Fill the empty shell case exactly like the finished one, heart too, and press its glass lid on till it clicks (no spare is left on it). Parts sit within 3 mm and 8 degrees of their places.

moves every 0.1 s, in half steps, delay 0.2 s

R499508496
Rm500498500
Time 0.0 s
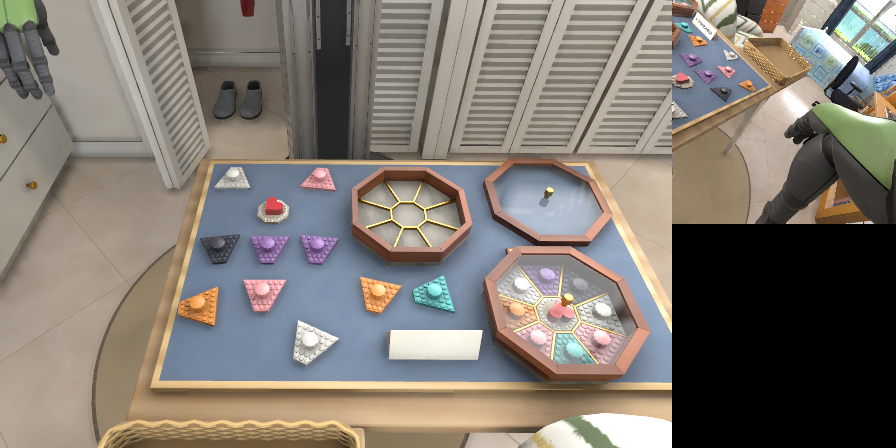C550 R392595407500600500527500404096t515488623i521606624m504606625r487607622e387492476

Ri498500500m500481499r500489501
R496510495i496500500m500456485r500458494
Ri495500500m502444462r502436467
R499508496m502458456r503448447
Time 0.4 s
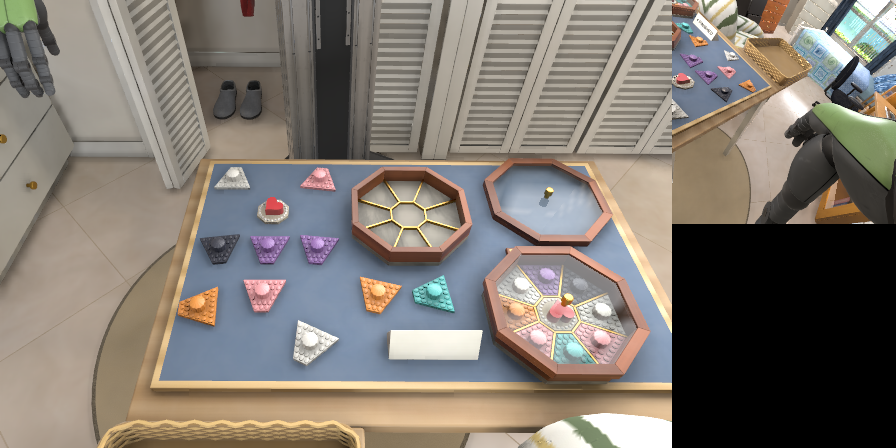C550 R392595408500600500527500404092t515488623i519606624m504585623r487591623e386492476

R501508494i498500500m502481468r502476456
Rr501496478
R502508493m500498493r500499493
Rm500500495r500500495
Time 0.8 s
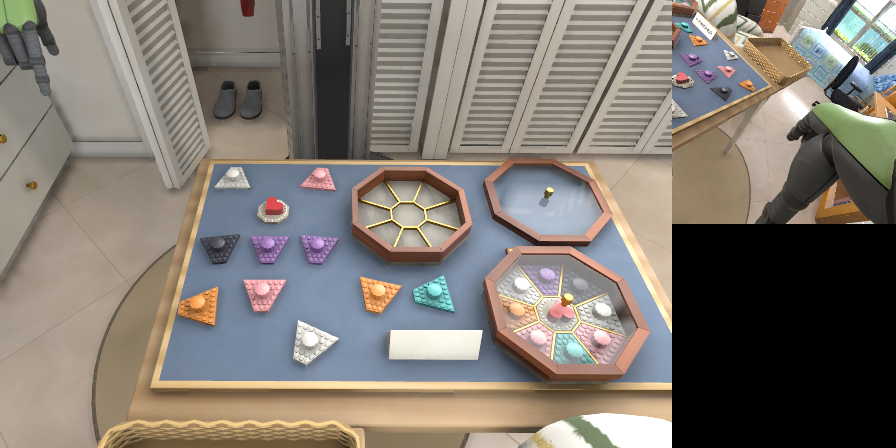C550 R392595408500600500527500404071t515488623i516605624m506544579r490540571e386492476

B500500502
B500500509
B500500520
R501508494 B500500531
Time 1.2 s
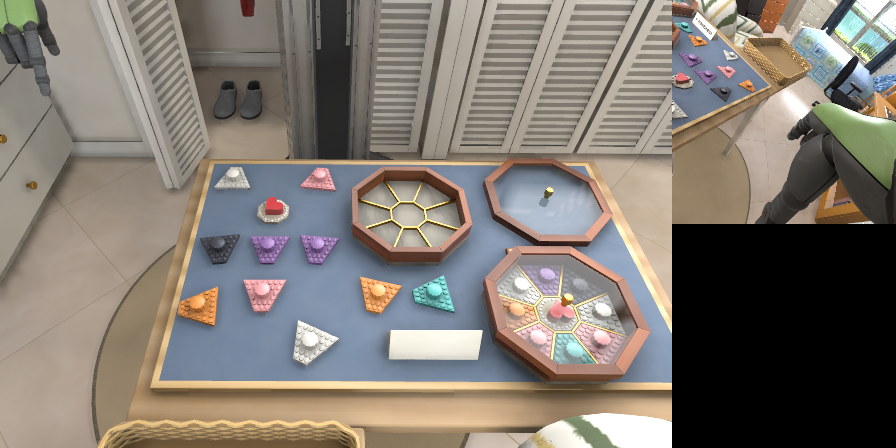C550 R393595407500600500527500404072t515488623i516605624m506544574r490540566e387492475

B500500540
R502508493 B500500548
R502508493 B501500556
B500500564
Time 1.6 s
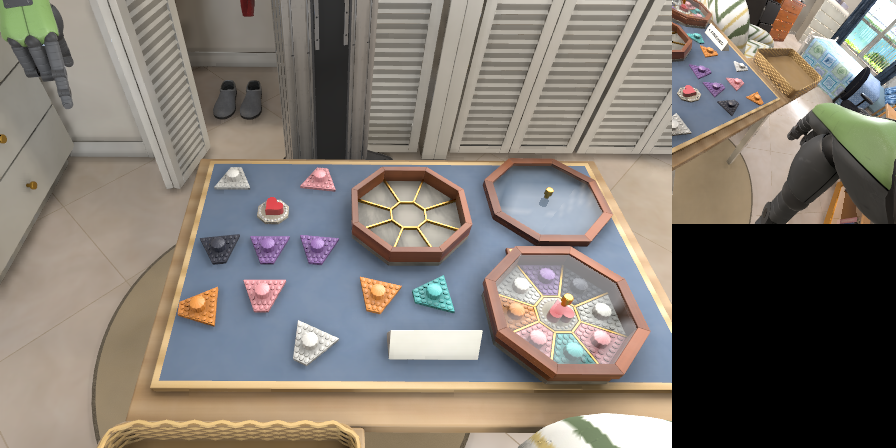C550 R407595396500600500538500407072t515488623i516605624m506544574r490540566e393492463

R502508493 B499500572
B499500577
B500500581
B499500584
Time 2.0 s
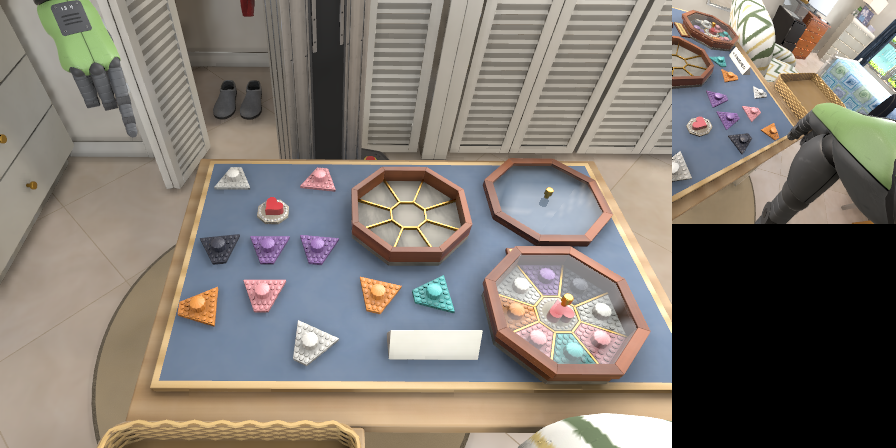C550 R435595379500600500555500416072t515488623i516605624m506544574r490540566e408492442

R503508495 B499500585
B500500585
B500500585
B500500583
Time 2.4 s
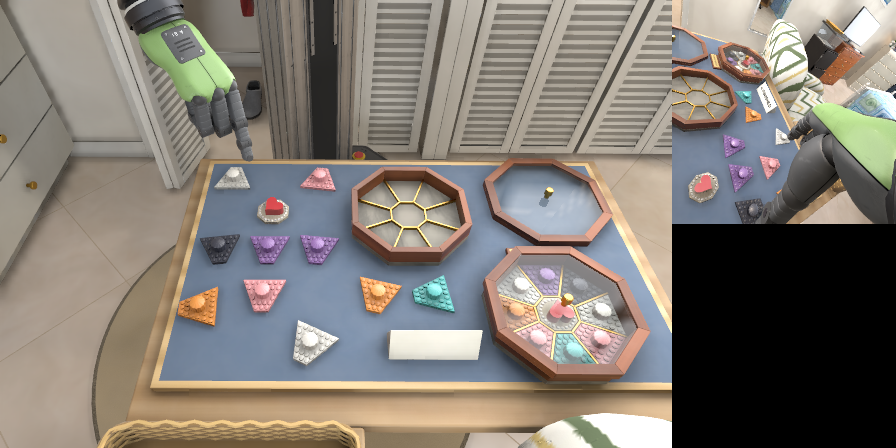C550 R473595367500600500574500432072t515488623i516605624m506544574r490540566e432492422

B500500580
B500500576
B500500571
R502508496 B500500565
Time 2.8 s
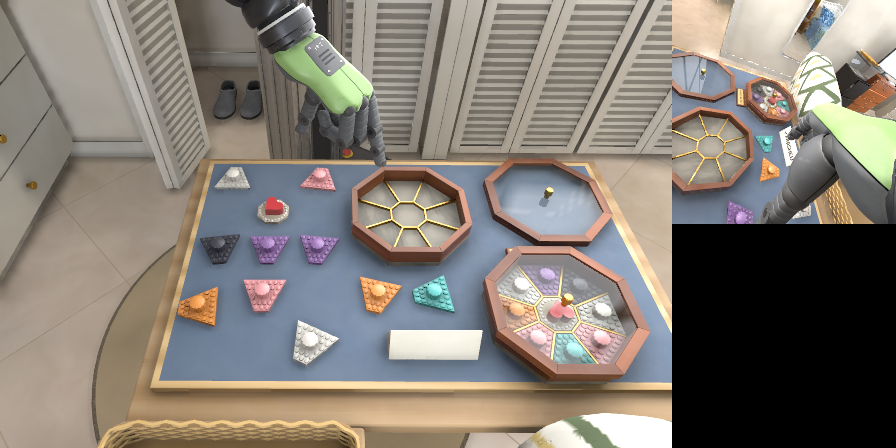C550 R512595364500600500587500451072t515488623i516605624m506544574r490540566e459492408

B500500558
R502508496 B500500549
B500500540
R500508497 B500500531
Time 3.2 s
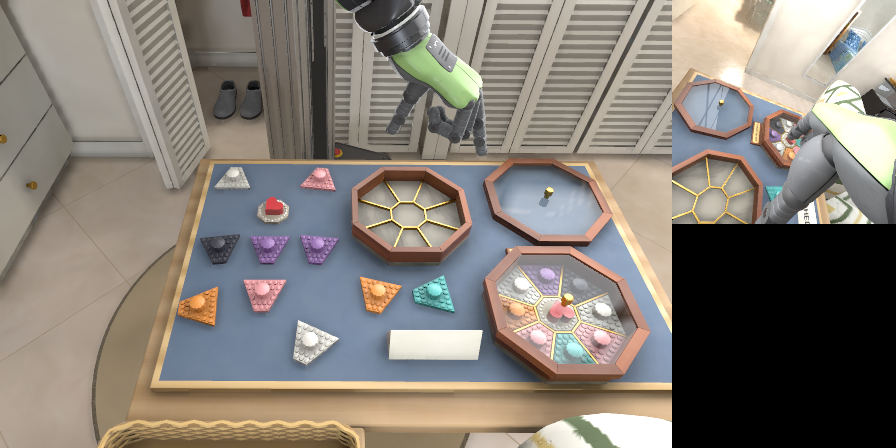C550 R540595368500600500594500467072t515488623i516605624m506544574r490540566e480492402

R500508497 B500500521
B500500510
R499508496 B504500499
B513500486
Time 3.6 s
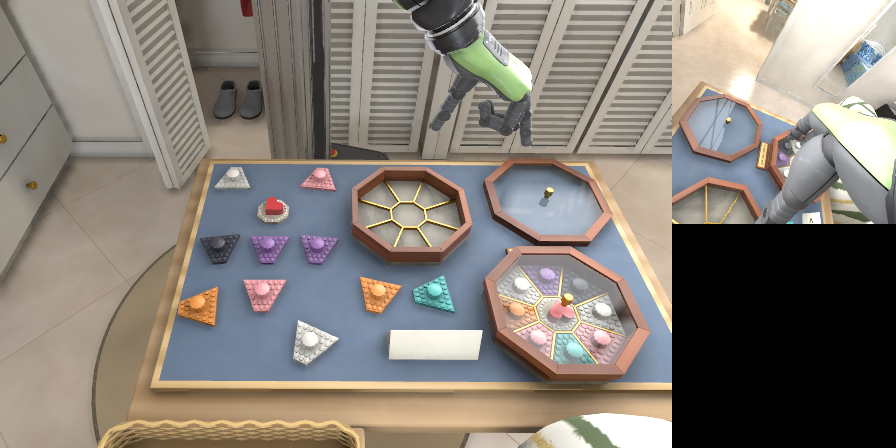C550 R550595371500600500596500473072t515488623i516605624m506544574r490540566e489492401

B526500472
R508510494 B538499458
R509512492 B549498447
B558497438
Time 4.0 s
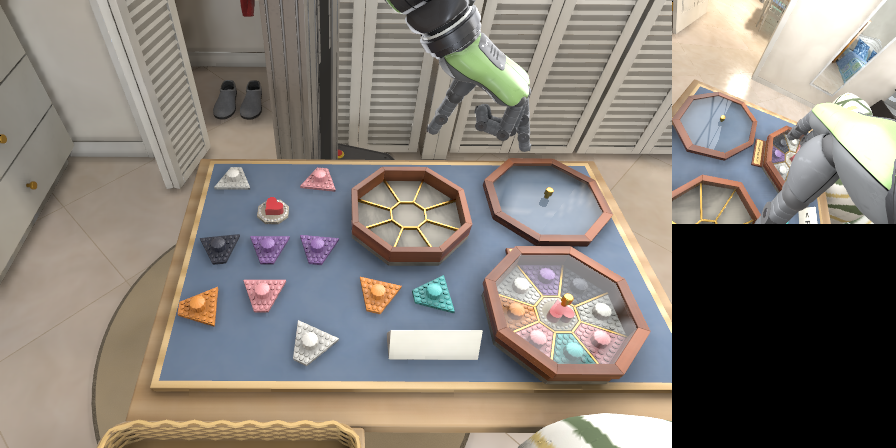C550 R547594365500600500594500467072t515488623i516605624m506544574r490540566e489492400

B564496433
R501510494 B566496430
R501510494 B567496430
B565496432
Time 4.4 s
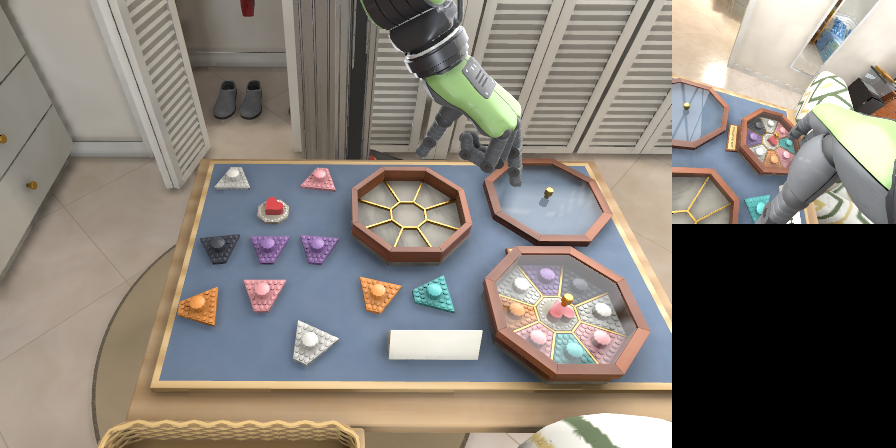C550 R540595350500600500586500449072t515488623i516605624m506544574r490540566e488492396

B559496437
B551497445
B542498457
R499506498 B530499470
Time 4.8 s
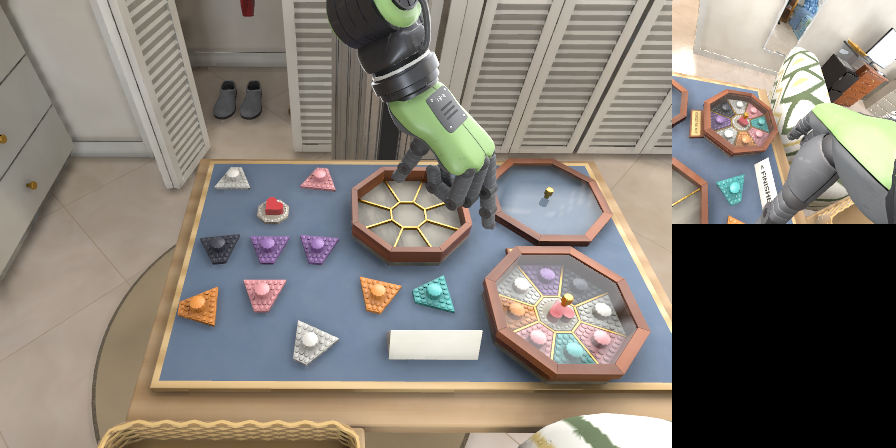C550 R530595338500600500575500434072t515488623i516605624m506544574r490540566e487492392

B518499483
hold
R496508495
hold
